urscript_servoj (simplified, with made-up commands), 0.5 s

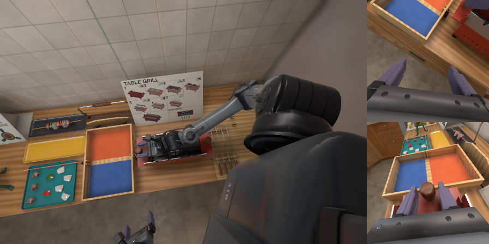R joints -1 40 -53 102 13 -17 -149, 439 -117 143, 75 43 -50, 50 -87 0, 46. L joints -33 15 0 128 -51 -52 -153, 295 148 181, 40 -37 -84, -61 -79 6, 94. Torso joints 785. Base. Head -69 69. Camera 180 -52 933, 13 -34 -93, -93 -36 0
right: servoj([-0.0175, 0.7009, -0.9167, 1.7838, 0.2229, -0.2998, -2.6015])
right: rq_move(130)
left: servoj([-0.5685, 0.2570, -0.0072, 2.2308, -0.8848, -0.9021, -2.6726])
left: rq_move(0)
set_torso([0.785])
set_base([0.000, 0.000, 0.0000])
set_head([-1.2002, 1.1999])

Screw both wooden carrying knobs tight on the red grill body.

right: servoj([0.0229, 0.8367, -0.8834, 2.0296, 0.0783, -0.5623, -2.5545])
left: servoj([-0.5699, 0.2566, -0.0078, 2.2313, -0.8836, -0.9022, -2.6738])
